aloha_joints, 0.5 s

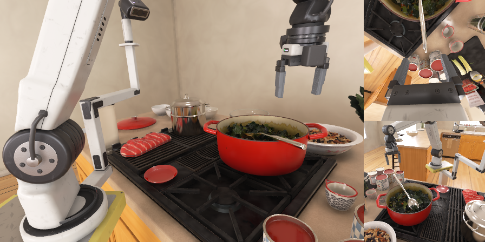R joints -16 21 83 6 75 100, 567 154 274, -1 10 -99, 100 9 0, 68. Camera 358 -278 342, -9 96 -27, 99 8 -7
[-0.286, 0.358, 1.453, 0.103, 1.311, 1.741, 1.00]

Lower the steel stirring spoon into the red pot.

done
